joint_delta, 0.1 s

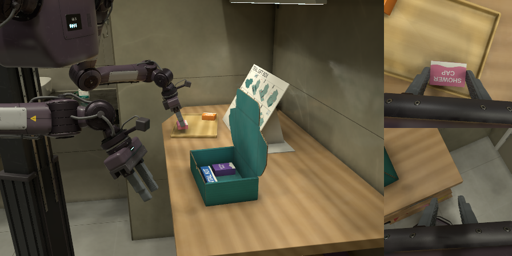R joints -30 36 -19 128 2 -62 39, 372 -203 138, 51 -1 -86, 0 -100 1, 36. L joints -22 6 57 95 -60 -53 28, 258 535 53, 30 12 -95, 35 -94 0, 65. Torso joints 932. Base. Camera 641 -886 556, -22 91 -34, 98 22 -3

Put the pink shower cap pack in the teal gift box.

L505502511509471492520496 B500500500
